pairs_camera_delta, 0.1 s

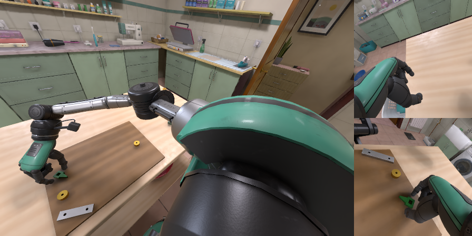R -430 199 423, -3 78 62, -18 61 -77, 20, tips 15 22 125, 15 72 125, 7 43 74, -10 41 66, -22 39 59. L -607 244 56, 1 61 79, 87 39 -31, 31, tips 15 -15 124, 15 -79 125, 6 -44 74, -10 -40 66, -21 -39 60. Base. Head -61 36. Camera 1295, 12 -77 -63

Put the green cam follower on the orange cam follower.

R: position x=+0 y=+1 z=+1 grip=-1 thumb thumb_x=+0 thumb_y=+2 thumb_z=+0 index index_x=+0 index_y=-1 index_z=+0 middle middle_x=+0 middle_y=+0 middle_z=+0 ring ring_x=+0 ring_y=+0 ring_z=+0 little little_x=+0 little_y=+0 little_z=-1 | L: position x=+0 y=+0 z=+0 grip=+1 middle middle_x=+0 middle_y=+0 middle_z=+0 ring ring_x=+0 ring_y=+0 ring_z=+0 little little_x=+0 little_y=+0 little_z=+0 | base forward=+0 left=+0 turn_left=+0.0 | head pan=+0.2 tilt=+0.0
